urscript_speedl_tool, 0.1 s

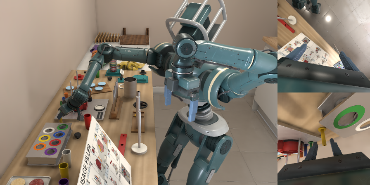R -396 753 1285, -57 73 38, -55 1 -84, 41. L 133 437 788, 0 100 0, 53 0 -85, 110. Base. Camera 826, 0 43 90, 100 -1 0

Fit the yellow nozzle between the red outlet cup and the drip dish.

speedl(in_tool([0.002, -0.002, 0.084, 0.00, 0.00, 0.00]), a=5) # right
rq_move(158) # right
speedl(in_tool([0.000, 0.000, 0.000, 0.00, 0.00, 0.00]), a=5) # left
rq_move(0) # left
set_base([0.000, 0.000, 0.00])
